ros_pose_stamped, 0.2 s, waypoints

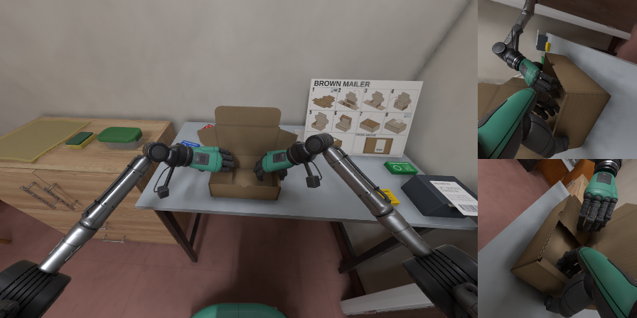R 526 -113 19, 22 -4 -97, 14 99 -1, 46, tips 15 16 124, 21 76 125, 4 78 125, -13 79 122, -28 80 109. L 543 67 59, 61 -21 -77, 21 97 -10, 43, tips 14 -19 124, 21 -76 125, 4 -78 125, -12 -78 122, -28 -79 109. Base. Head 0 34. Camera 155 0 468, 73 0 -69, 0 -100 0
right_pose: {position: {x: 0.5259, y: -0.1133, z: 0.0190}, orientation: {x: 0.071, y: 0.991, z: -0.014, w: 0.112}}
right_gripper: {position: 0.0459}
right_thumb: {thumb_x: 0.0149, thumb_y: 0.0163, thumb_z: 0.1245}
right_index: {index_x: 0.0208, index_y: 0.0763, index_z: 0.1248}
right_middle: {middle_x: 0.0040, middle_y: 0.0780, middle_z: 0.1252}
right_ring: {ring_x: -0.0128, ring_y: 0.0786, ring_z: 0.1215}
right_little: {little_x: -0.0280, little_y: 0.0804, little_z: 0.1094}
left_pose: {position: {x: 0.5433, y: 0.0674, z: 0.0591}, orientation: {x: 0.081, y: 0.936, z: -0.083, w: 0.332}}
left_gripper: {position: 0.0429}
left_thumb: {thumb_x: 0.0140, thumb_y: -0.0191, thumb_z: 0.1239}
left_index: {index_x: 0.0208, index_y: -0.0760, index_z: 0.1253}
left_middle: {middle_x: 0.0043, middle_y: -0.0781, middle_z: 0.1248}
left_ring: {ring_x: -0.0125, ring_y: -0.0775, ring_z: 0.1216}
left_little: {little_x: -0.0276, little_y: -0.0793, little_z: 0.1094}
base: {forward: 0.0000, left: 0.0000, turn_left: 0.000}
head: {pan: -0.002, tilt: 0.601}

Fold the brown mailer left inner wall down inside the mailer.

right_pose: {position: {x: 0.5260, y: -0.1144, z: 0.0054}, orientation: {x: 0.069, y: 0.991, z: -0.026, w: 0.107}}
right_gripper: {position: 0.0508}
right_thumb: {thumb_x: 0.0150, thumb_y: 0.0164, thumb_z: 0.1245}
right_index: {index_x: 0.0227, index_y: 0.0860, index_z: 0.1260}
right_middle: {middle_x: 0.0041, middle_y: 0.0778, middle_z: 0.1252}
right_ring: {ring_x: -0.0128, ring_y: 0.0778, ring_z: 0.1215}
right_little: {little_x: -0.0280, little_y: 0.0798, little_z: 0.1093}
left_pose: {position: {x: 0.5473, y: 0.0684, z: 0.0441}, orientation: {x: 0.074, y: 0.932, z: -0.054, w: 0.352}}
left_gripper: {position: 0.0019}
left_thumb: {thumb_x: 0.0177, thumb_y: -0.0497, thumb_z: 0.1154}
left_index: {index_x: 0.0207, index_y: -0.0591, index_z: 0.1217}
left_middle: {middle_x: 0.0043, middle_y: -0.0698, middle_z: 0.1234}
left_ring: {ring_x: -0.0125, ring_y: -0.0749, ring_z: 0.1216}
left_little: {little_x: -0.0276, little_y: -0.0769, little_z: 0.1094}
base: {forward: 0.0000, left: 0.0002, turn_left: 0.001}
